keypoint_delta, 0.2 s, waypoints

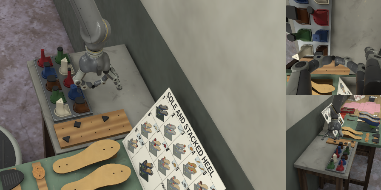R -34 1328 1221, 1 100 -1, 93 -1 37, 6, tips 0 -16 158, 30 103 173, 0 13 160, -30 97 176. Base. Camera 1437, 9 74 67, 99 -12 0

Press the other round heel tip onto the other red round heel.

R463491533504499502492500498t500505497i500499501m500493496r500498500
